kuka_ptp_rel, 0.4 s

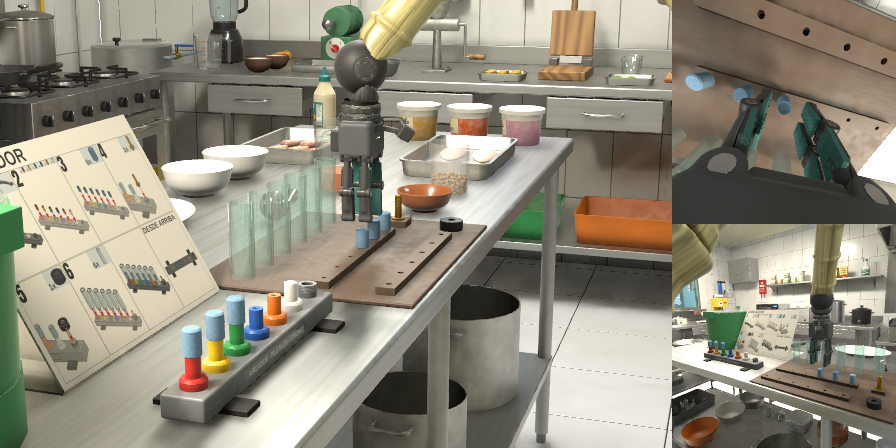R joints 152 31 -8 112 -36 -40 29, 639 -472 968, -1 1 -100, 39 92 1, 41. Torso joints 624. Base. Camera 803 1325 1388, -6 -97 -24, -100 7 -1

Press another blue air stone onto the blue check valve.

PTP_REL {A1 -1.45, A2 -0.09, A3 -0.07, A4 0.03, A5 -0.09, A6 1.46, A7 0.06}
